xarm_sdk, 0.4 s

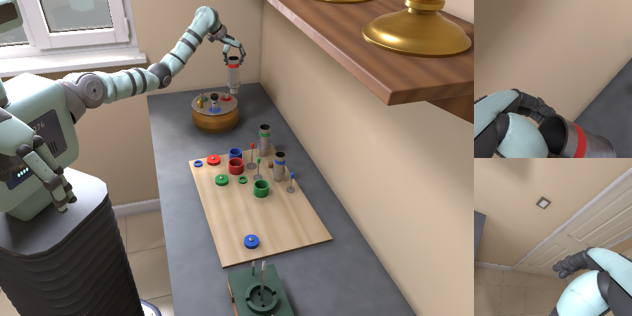R 496 -260 632, 0 0 -100, 100 0 0, 81, tips 13 -10 103, 18 89 104, 3 90 105. L 251 811 319, 1 -1 -100, -80 -59 0, 41, tips 13 -11 105, 20 -65 105, 6 -65 105. Base. Camera 841 -446 920, -33 71 -62, 91 42 0
right.set_servo_cartesian([496.3, -260.2, 632.2, 179.9, 0.1, 90.0])
right.set_gripper_position(850)
right.move_thumb(12.6, -10.3, 103.3)
right.move_index(17.8, 89.0, 104.3)
right.move_middle(3.4, 89.6, 105.3)
left.set_servo_cartesian([250.5, 811.3, 318.7, -179.8, -0.6, -53.6])
left.set_gripper_position(435)
left.move_thumb(13.3, -10.8, 104.8)
left.move_index(19.8, -64.6, 105.2)
left.move_middle(5.6, -64.7, 105.3)
base.move(0.0, 0.0, 0.0)

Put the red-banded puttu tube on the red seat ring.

right.set_servo_cartesian([496.2, -260.6, 632.2, 179.9, 0.0, 89.9])
left.set_servo_cartesian([197.8, 853.2, 295.0, -180.1, -0.1, -50.5])
left.set_gripper_position(279)
left.move_thumb(13.3, -29.9, 101.8)
left.move_index(18.8, -55.3, 103.5)
left.move_middle(5.4, -54.3, 102.5)
base.move(0.0, -0.1, 0.0)
